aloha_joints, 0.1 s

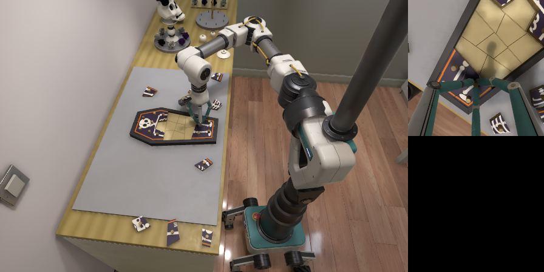R joints 95 83 -87 124 -88 93 -49, 372 -328 45, 0 0 -100, -1 -100 0, 8, tips 0 -11 199, 9 5 199, -9 5 199. Torso joints 290. Base. Camera 404 399 920, -4 -59 -80, -100 7 -1
[1.658, 1.454, -1.514, 2.160, -1.540, 1.620, -0.852, 0.05, 0.000, -0.011, 0.199, 0.009, 0.005, 0.199, -0.009, 0.005, 0.199, 0.290, 0.000, 0.000, 0.000]

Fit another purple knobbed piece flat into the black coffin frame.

[1.663, 1.453, -1.509, 2.160, -1.534, 1.628, -0.851, 0.06, 0.000, -0.013, 0.198, 0.010, 0.006, 0.199, -0.010, 0.006, 0.199, 0.290, 0.000, 0.000, 0.000]
